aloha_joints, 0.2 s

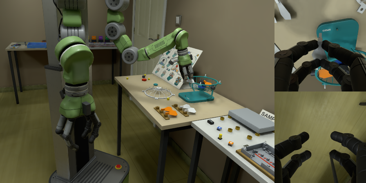R joints 50 -7 53 68 117 152 -3, 352 -520 154, 0 0 -100, 34 94 1, 35, tips 19 -26 146, 18 25 147, -18 25 147, -18 -25 146. L joints 7 -4 29 97 123 134 61, 517 280 160, 27 15 -95, -51 86 -1, 3, tips 18 8 147, 18 -10 147, -18 -5 146, -18 6 146. Torso joints 764. Base. Camera 700 -940 516, -36 86 -36, 92 40 5
[0.122, -0.063, 0.512, 1.689, 2.148, 2.342, 1.069, 0.02, 0.018, 0.008, 0.147, 0.018, -0.010, 0.147, -0.018, -0.005, 0.146, -0.018, 0.006, 0.146, 0.875, -0.116, 0.928, 1.183, 2.040, 2.653, -0.059, 0.28, 0.019, -0.026, 0.146, 0.018, 0.025, 0.147, -0.018, 0.025, 0.147, -0.018, -0.025, 0.146, 0.764, 0.000, 0.000, 0.000]

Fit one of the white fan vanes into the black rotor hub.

[0.272, 0.072, 0.540, 1.550, 2.230, 2.352, 0.809, 0.00, 0.018, -0.002, 0.142, 0.018, 0.005, 0.140, -0.018, 0.006, 0.141, -0.018, -0.005, 0.140, 0.875, -0.116, 0.929, 1.184, 2.039, 2.653, -0.058, 0.28, 0.019, -0.026, 0.146, 0.018, 0.026, 0.147, -0.018, 0.026, 0.147, -0.018, -0.025, 0.146, 0.764, 0.000, 0.000, 0.000]
